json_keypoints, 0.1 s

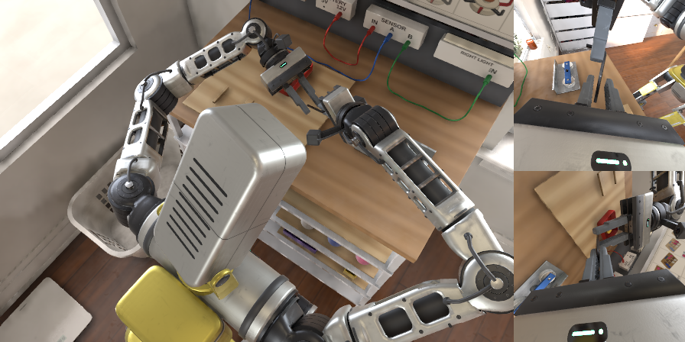R 456 32 178, 37 67 -65, 6 68 73, 4. L 463 75 148, -22 -91 -35, -92 31 -22, 21. Base. Camera -25 -228 901, 33 34 -88, 63 -78 -7
{"right": {"points": [411.1, -48.0, 255.8, 454.9, 23.8, 169.4, 456.3, 40.2, 187.0]}, "left": {"points": [489.7, 183.9, 190.0, 444.3, 81.1, 143.1, 481.9, 68.4, 152.2]}, "base": [0.0, 0.0, 0.000]}

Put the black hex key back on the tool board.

{"right": {"points": [411.0, -48.1, 255.8, 454.9, 25.1, 170.9, 456.0, 38.7, 185.5]}, "left": {"points": [489.7, 183.8, 190.0, 453.8, 77.8, 145.4, 472.3, 71.6, 149.9]}, "base": [-0.1, 0.0, 0.000]}
